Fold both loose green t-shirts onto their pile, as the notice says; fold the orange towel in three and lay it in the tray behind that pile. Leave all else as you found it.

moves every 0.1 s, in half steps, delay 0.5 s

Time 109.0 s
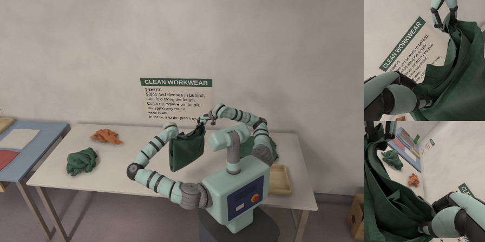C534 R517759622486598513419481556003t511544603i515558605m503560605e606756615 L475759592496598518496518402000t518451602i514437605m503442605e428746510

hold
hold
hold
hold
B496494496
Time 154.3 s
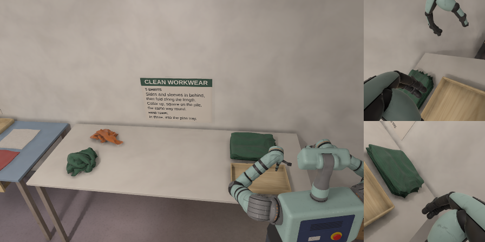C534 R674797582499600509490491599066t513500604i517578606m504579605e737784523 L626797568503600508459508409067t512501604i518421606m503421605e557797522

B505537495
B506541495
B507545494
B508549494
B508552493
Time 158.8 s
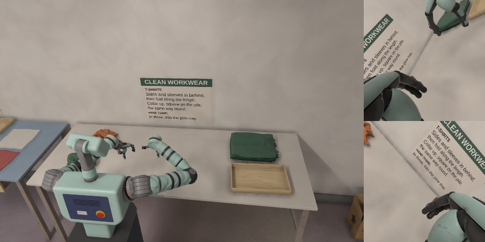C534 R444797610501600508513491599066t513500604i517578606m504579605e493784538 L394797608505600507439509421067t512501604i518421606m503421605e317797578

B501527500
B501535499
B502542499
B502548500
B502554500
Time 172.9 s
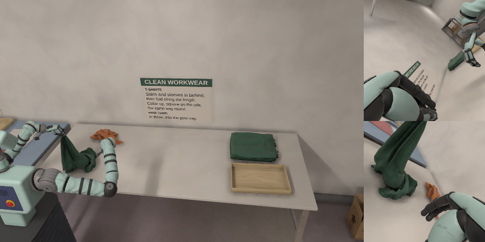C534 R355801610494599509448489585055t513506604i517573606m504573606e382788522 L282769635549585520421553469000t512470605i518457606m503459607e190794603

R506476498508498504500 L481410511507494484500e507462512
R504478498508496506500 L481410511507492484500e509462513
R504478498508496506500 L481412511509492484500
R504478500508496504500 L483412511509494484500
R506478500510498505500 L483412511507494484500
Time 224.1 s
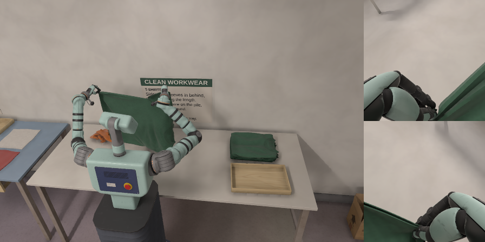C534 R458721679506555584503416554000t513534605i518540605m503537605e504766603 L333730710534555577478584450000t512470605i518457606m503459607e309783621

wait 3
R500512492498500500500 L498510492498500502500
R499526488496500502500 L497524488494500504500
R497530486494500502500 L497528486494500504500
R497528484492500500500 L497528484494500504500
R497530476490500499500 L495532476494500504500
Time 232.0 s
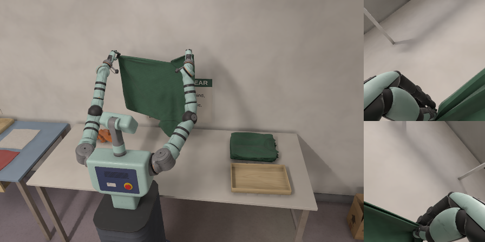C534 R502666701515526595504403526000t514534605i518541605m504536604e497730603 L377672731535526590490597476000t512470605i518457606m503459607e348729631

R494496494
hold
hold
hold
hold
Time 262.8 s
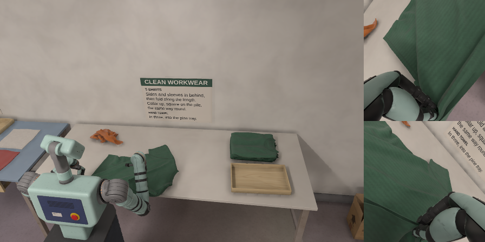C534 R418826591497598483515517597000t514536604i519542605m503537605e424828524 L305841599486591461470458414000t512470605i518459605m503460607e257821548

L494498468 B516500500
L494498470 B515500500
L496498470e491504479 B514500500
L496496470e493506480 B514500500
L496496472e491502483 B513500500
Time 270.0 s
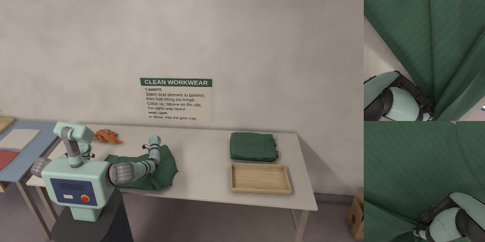C534 R426852634488562422510579561000t514536604i519542606m503536605e434799580 L308852619487557419491418444000t511469605i518460605m503459607e259807588

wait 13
Rt504534478i495474484m501491493 L500498498t507462477i497521487m502514490
Rt501515492i498491495m500505499 Lt504481491i499504496m501500496
Rt498489500i500511500m500520501 Lt502506499i500483502m500483499
Rt498478500i499520500m500523501 Lt502517500i500478501m501480499
R500496498t498475500i499521498m500520500 Lt502521501i499477500m501481499
Rt499484500i499515499m500513500 Lt501515500i499487499
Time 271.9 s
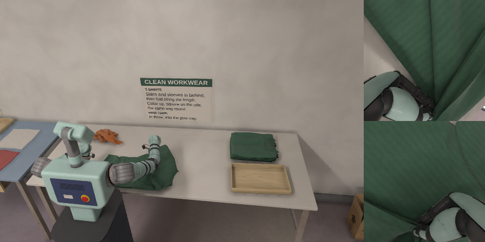C534 R426852634488562422510579561000t514536604i519542606m503536605e434800580 L308852619487557419491418443000t511469605i518460605m503459607e259807588

Rt500495500i499505500m500506500 Lt500505500i500496500m500496500
hold
hold
Ri500499500 Li500501500m500501500
hold
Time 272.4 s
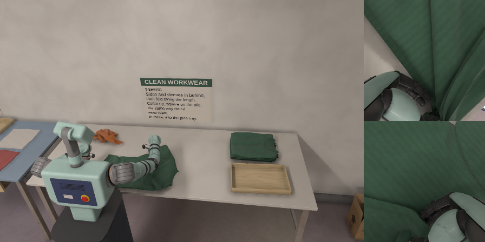C534 R426852634488562422510579561035t512515604i518564605m503561605e434799581 L308852619487557419491418443037t513485605i517436605m504436605e259807588

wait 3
R498496496 L502498498
hold
hold
R500496496
hold
R500496498 L500496498
R502492504502500500500 L502492506502500500500e510504503
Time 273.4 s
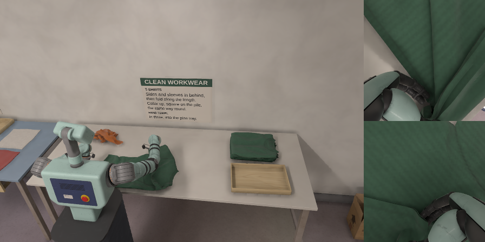C534 R426852634488562422510579561036t513515604i518564605m503564605e434799581 L309852619487557419491418443037t513485605i518436606m504436605e259808588

R501486512506500500500 L503488516504500500500
R503484516508500498500 L503488520504500500500
R503486518508500498500 L503488520504500498500
R503486518508500498500 L505486520506500498500
R505482516510500499500 L505484520506500498500
R511470515516500497500 L503472524514500499500
R515458513524500497500 L500458530522500497500
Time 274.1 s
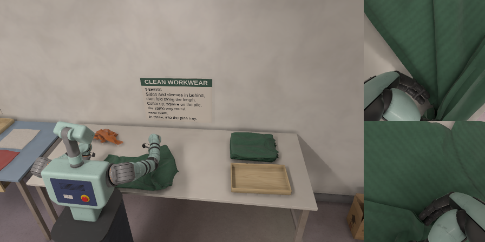C534 R427851637488564425510576564036t513515604i518564605m503564605e434798582 L309851622487559420491419442037t513485605i518436606m504436605e261807589

R519452511528500496500 L500450530526500495500e498494504
R521452511528500496500 L500450530526500495500e500496502
R519452513528500496500 L500452530524500495500e500494506
R519454513528500496500 L500454532524500495500e500494506
R521462513526496497500 L498462532526504495500e502502500
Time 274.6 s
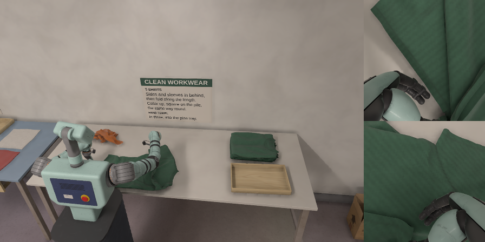C534 R429846642489573432512569572036t513515604i518564605m503564605e435796582 L310847628488566426490425435037t513485605i518436606m504436605e262806591

R523470511526492497500 L494468528526508495500e504512492
R524474509526492497500 L493472526526510493500
R526474509524492499500 L495474526526510493500
R525474511524490499500 L495474526526508493500
R525474511526490497500 L494474528528508494500
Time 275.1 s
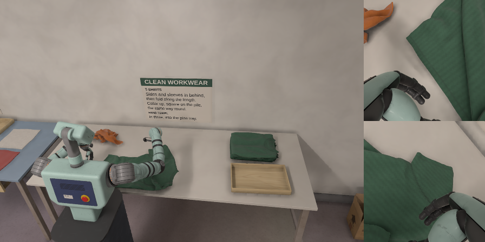C534 R434834647493589455514546588036t513515604i518564605m503564605e444799575 L310835638491582444487443419037t513485605i518436606m504436605e260804592

R524474509526492497500 L492474528528508494500
R526474509526492497500 L492474528526510493500
R525474511526490497500 L492474528526510493500
R524476509524492499500 L495476524524508493500
R514486505514496499500 L495484514516504497500
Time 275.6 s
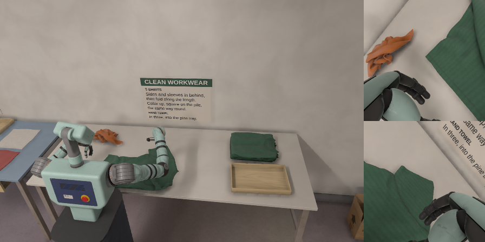C534 R441828652497597477506524597036t513515604i518564605m503564605e451800570 L308828647493594467477466409037t513485605i518436606m504436605e261807590

L498494504
hold
hold
hold
hold
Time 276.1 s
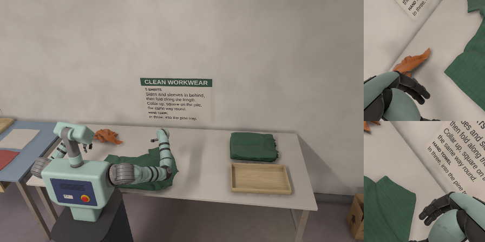C534 R448822656500600500499500600036t513515604i518564605m503564605e456802564 L306822656497600491468491406037t513485605i518436606m504436605e259809586

B504500500
B515499500
R500498502 B530498500
B541498500
B546498500
B543497500
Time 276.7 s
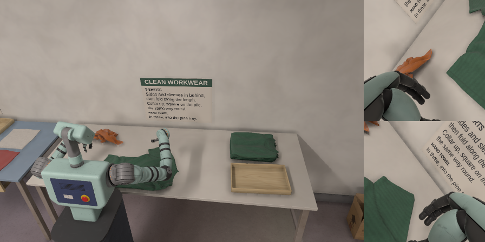C534 R448822656500600500499500600036t513515604i518564605m503564605e456802563 L306822656497600492468491406037t513485605i518436606m504436605e259810586

B534498500
B520499500
hold
hold
hold
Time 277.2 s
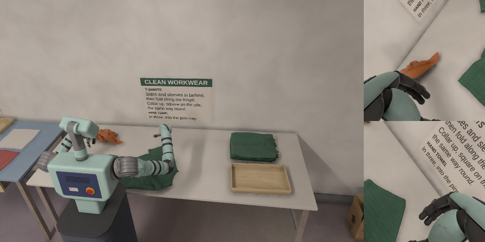C534 R452823676500600499499501600036t513515604i518564605m503564605e460802585 L311823676497600491468491406037t513485605i518436606m504436605e264810607

hold
hold
hold
hold
hold
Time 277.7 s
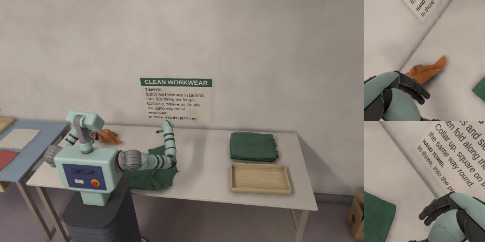C534 R454821681500600500499500600036t513515604i518564605m503564605e462802589 L312822681497600492468492406037t513485605i518436606m504436605e264810612

R483524513500498500500 L521524491504496498500
R470554536500496500500 L545554490504490498500
R465566546500496500500 L552566493504488498500
R463566546502496500500 L552566493506490498500
R462564544502494500500 L551566489508490498500
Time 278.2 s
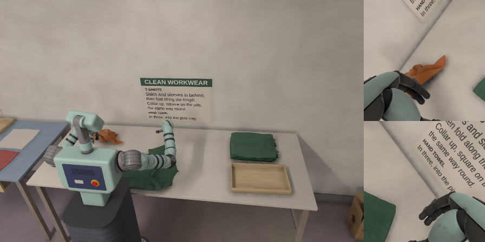C534 R454822682500600500499500600036t513515604i518564605m503564605e461802589 L312822682497600492468491406037t513485605i518436606m504436605e265810612

R462564542 L551562487508488498500
R464564542502496498500 L549562487506488498500
R466558540502494498500 L547558489506490498500
R479534523 L528536494
R492508506 L508510496
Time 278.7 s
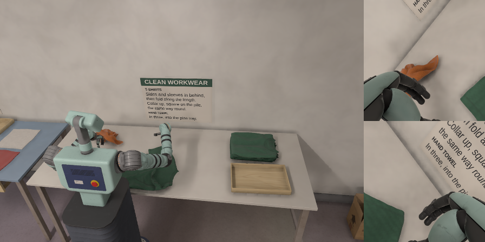C534 R446838692500600499495501600036t513515604i518564605m503564605e451803597 L324838681499600495476495403037t513485605i518436606m504436605e274819606

L500498496502500498500
hold
L500496498
hold
hold
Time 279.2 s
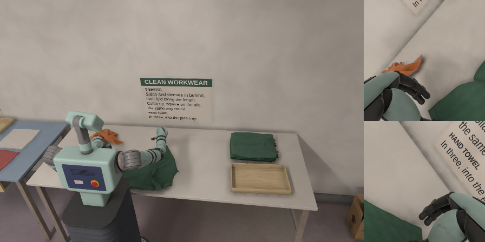C534 R438852701500600499491501600036t513515604i518564605m503564605e441800606 L335852679500600500484500401037t513485605i518436606m504436605e281823603

R500498500
L500496500
R498496500
R498496498
L498498498
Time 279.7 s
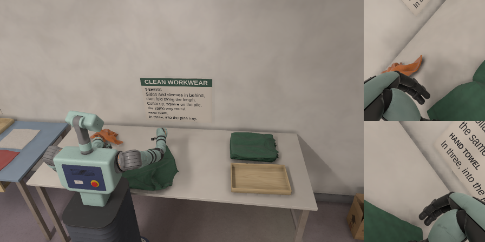C534 R438852701500600500491500600036t513515604i518564605m503564605e441800606 L335852678500600501484501401037t513485605i518436606m504436605e280823603

hold
R500502498 L500502498
R500512498 L500512500
R500518500 L500520502
R498522500 L500522502
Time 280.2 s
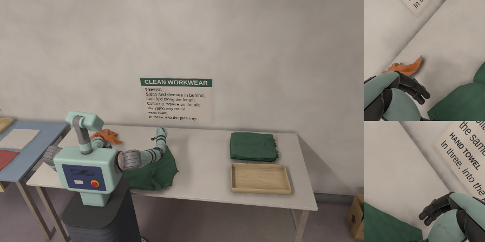C534 R438852702500600500491500600036t513515604i518564605m503564605e440799606 L335852679500600500484501401037t513485605i518436606m504436605e280823603

R498518498 L498518500
R500508498 L500512498
R500504496 L500506498
R498506496 L500504498
R498504496 L500504498
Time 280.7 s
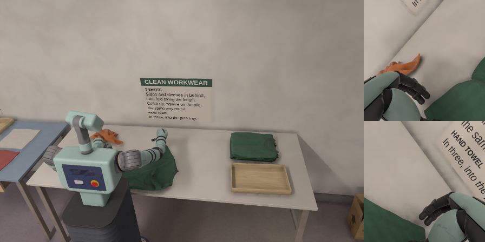C534 R438856702500600500491500600036t513515604i518564605m503564605e438798608 L335856679500600500484500401037t513485605i518436606m504436605e281823602

hold
hold
hold
Rt500502500i500497500m500498500 Lt500498500i500504500m500503500
Rt500504500i500495500m500495500 Lt500495500i500506500m500505500
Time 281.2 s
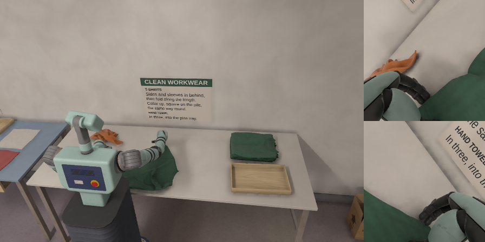C534 R438859703500600500491500600036t512515604i518564605m503564605e437798609 L335859679500600500484500401037t513485604i518436606m504436605e281824602

Ri500495500 Li500506500m500505500
Rt500504500i500495500m500495500 Li500506500m500505500
Rt500504500i500495500m500495500 Lt500495500i500506500m500505500
Ri500495500m500495500 Li500506500m500505500
Rt500504500i500495500m500495500 Lt500495500i500506500m500505500
Rt500504500i500495500m500495500 Lt500494500i500507500m500505500
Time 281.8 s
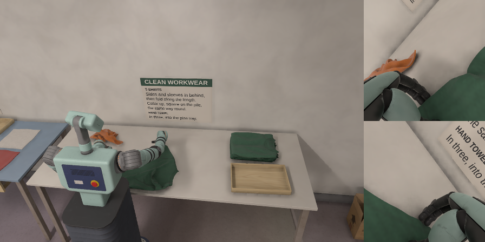C534 R438859702500600500491500600031t512517604i518560605m503561605e437798609 L335859679500600500484500401031t513484604i518441606m504439605e281824602

Rt500504500i500495500m500495500 Lt500494500i500507500m500505500
Rt500505500i500495500m500495500 Lt500494500i500507500m500505500
Rt500505500i500494500m500495500 Lt500493500i500507499m500505500
Rt500505500i500494500m500495500 Lt501492500i500508498m500505500
Rt500506500i500494500m500495500 Lt501492499m500506500
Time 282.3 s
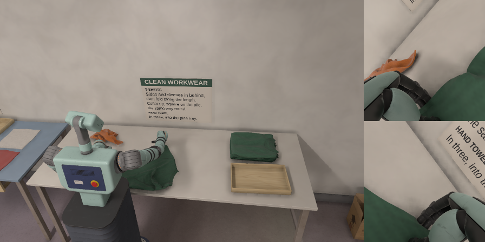C534 R438859702500600500491500600021t512520604i518553605m503554605e436797609 L335859679500600500484500401020t512480605i518449606m504447605e281824602

Rt500506500i500494499m500495500 Lt501491499m500506500
Rt501506500i500493498m500495500 Lt501497499m500506499
Rt501507499m500494499 Lt501495499m500503499
Rt501508499m500494499 Lt502479493i498512495m500507496
Rt501512497i499495498m500496498 Lt505465483i496521488m501511493
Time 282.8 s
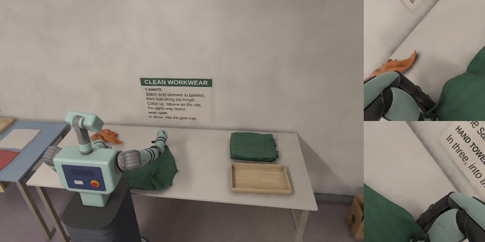C534 R438859702500600500491500600009t512525605i518545606m503546605e436797609 L335859679500600500484500401006t512474606i518459605m504454606e281824602

Rt503528488i498484492m501492495 Lt507457473i495527482m501514490
Rt506540477i496475485m502487491 Lm502514491
Rt507542473i496472482m502485490
Lt507458474
Lm501514492
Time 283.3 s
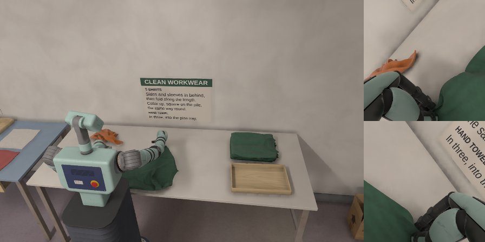C534 R438859702500600500491500600000t512528605i518541605m503541606e436797609 L335859679500600500484500401000t512472605i518460605m503458606e281824602

hold
Lm501514491
Lt506457473
Lm501514491
R500492498504500500500 L498494500
R500480500508500500500 L496484502
R500472500508500500500 L496476504
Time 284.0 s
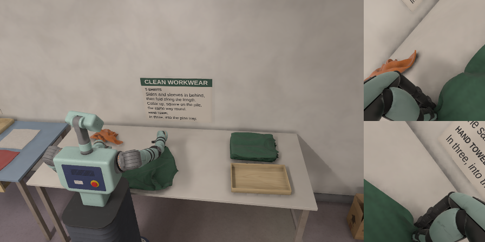C534 R438859703500600500491500600000t512531605i518541605m503541605e437798609 L335859679500600501484501401000t513471605i518461604m504460605e281824602

R500470498508500502500 L494472504
R500480496508500502500 L496478502m502515491
R500490496504500500500
hold
Lt508457473
R498496498
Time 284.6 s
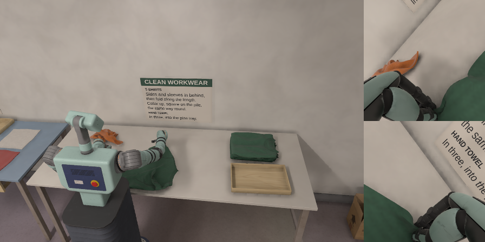C534 R438856703500600504491496600000t512531605i518541605m503540605e439800606 L335856680500600500484500401000t512471605i518461604m503459605e280823603

Lm502516490
hold
hold
hold
hold
R500496498502500500500 L488496505502496500500
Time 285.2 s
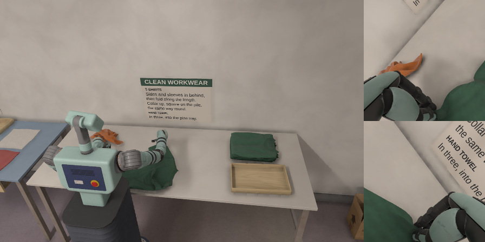C534 R438854703499600507491493599000t512531605i518541605m503540605e441801604 L334854681500600500484500401000t512470605i518462604m503460605e280823603

R502496500504500500500 L477496511506494500500
R502496500504500500500 L473498513508494500500
R500496500504500500500 L473496513506494500500
R502496498504500500500 L475496515506494498500
R502496498504500500500 L475496515508494498500
R502496500504500500500 L475496513508492500500
R500496500504500500500 L473496513506492500500
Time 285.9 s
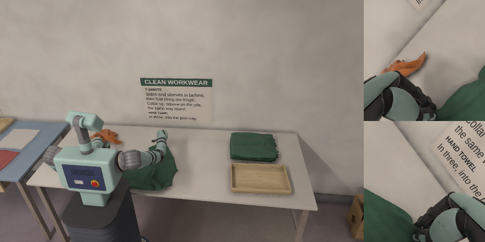C534 R438854704499600508491492599000t512531605i518541605m503540605e441802604 L332854682500600502487502401000t512470605i518462604m503460605e279823603

R500496498504500500500 L473498513506494500500
R502496498504500500500 L475498513508494500500
R502496500506500500500 L475498513508494498500
R502496500 L473496513506494498500e486492503
R502496498504500500500 L475496513506494500500
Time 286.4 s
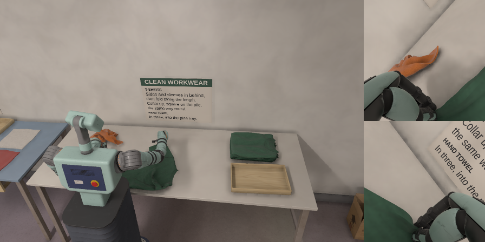C534 R439854704499599512491488599000t512531605i518541605m503540605e441802604 L325854687500600509493509401000t512470605i518462604m503460605e276822602

R500496500504500500500 L477496513508494500500
R500496498 L484496507
L494496502502498500500
L500498498
hold
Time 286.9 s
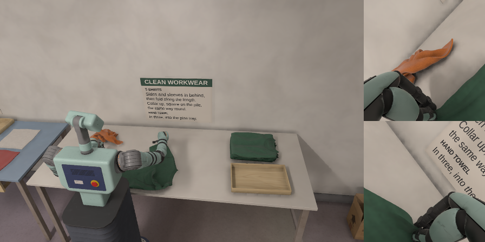C534 R440854705499599516491484598000t512531605i518541605m503540605e442803603 L317854691500599515499515401000t512470605i518462604m503461605e272821602

hold
hold
hold
hold
hold
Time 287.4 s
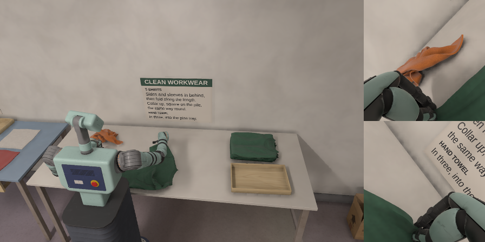C534 R440854705499599517491483598000t512531605i518541605m503541605e442803602 L314854693499598518502518402000t512470605i518462604m503461605e272821601

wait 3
R499480488504502500500 L498490494504502498500
R497464482508504500500 L499484490508504498500
R497460478510506501500 L499482488508504500500
R497460476510506501500 L499482488508504500500
R494458468512504501500 L497480486510504501500
R492454458514506501500 L495480482512506499500
R493452452514506501500 L495480478512506499500
R493454450514506501500 L495480476512504499500
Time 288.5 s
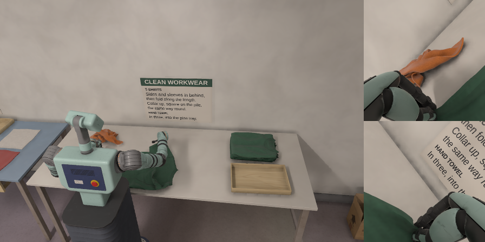C534 R439848702499598522494478597000t512531605i518541605m503541605e445807597 L314852691500598522500522402000t512470605i518462604m503461605e270821599

R491460447514508501500 L495480474512504499500
R489466443512508501500 L496484472510504501500
R489468441512508501500 L496486470510504499500
R489470441514510499500 L496486470512504499500
R489476441512508499500 L496488470512506499500
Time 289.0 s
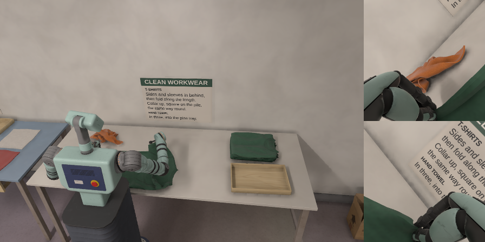C534 R438836692500594534500466594000t512531605i518541605m503541605e449816584 L313846687502595532495532406000t512469605i518462604m503461605e265822593

R487482443510506501500 L494490468510506499500e475496473
R489486443508508498500 L494492468508504498500
R491488445508508498500 L496494470508504498500
R494492466 L497494482
hold
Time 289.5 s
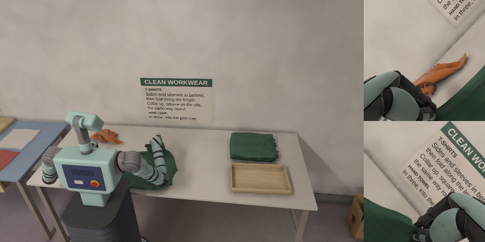C534 R435828677504589545507455589000t512531605i518541605m503541605e447825568 L312843679504591542492542410000t511469605i518462604m503461605e260823584

L500498498
R500498500
hold
hold
L500496500
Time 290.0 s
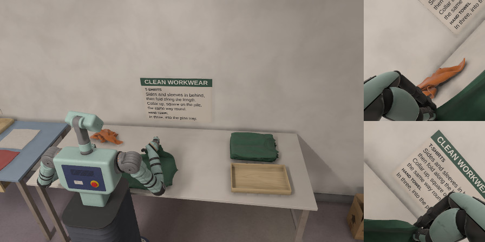C534 R433825666506586550511450586000t512531605i518541605m503541605e444829559 L311842674506588547489547413000t511469605i518462604m503461605e256823578

L500498504 B498500500
L502498506 B496500500
L502496508 B495500500
L501496510 B493500500
L503496516 B491500500
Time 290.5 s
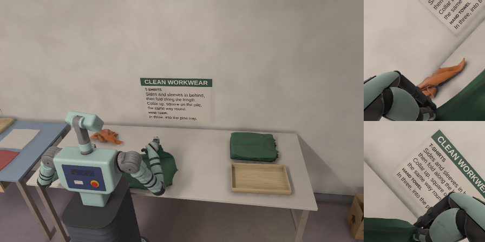C534 R433825666506587550511450586000t512531605i518541605m503541605e444829559 L311842674506588547489547412000t511469605i518462604m503461605e256823578

L505496518 B489500500
L505496520 B488500500
L505496524 B487500500
L505496526 B486500500
L504496528 B485500501
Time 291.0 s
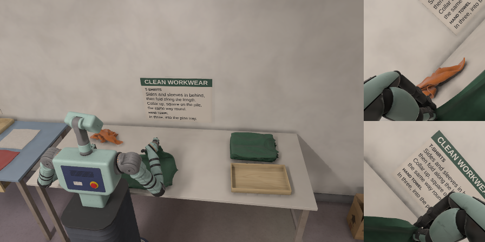C534 R433825664506587549511450586000t512531605i518541605m503541605e443829557 L311842674506588547489547412000t511469605i518462604m503461605e257823578

L504496528 B485500501
L504496528 B484500500
L506496530e508490531 B484500500
L506496528 B484500500
L504496528 B484500500
